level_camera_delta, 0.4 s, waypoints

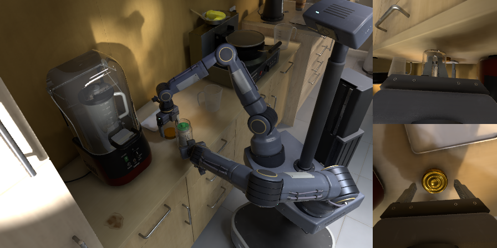R -154 919 1023, 0 100 0, 65 0 76, 98. L -62 915 886, -24 58 78, -96 0 -30, 12. Base. Camera 957, -5 66 75, 100 8 0

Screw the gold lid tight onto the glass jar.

R499523499500500500500 L500500500500500500488 B500500500
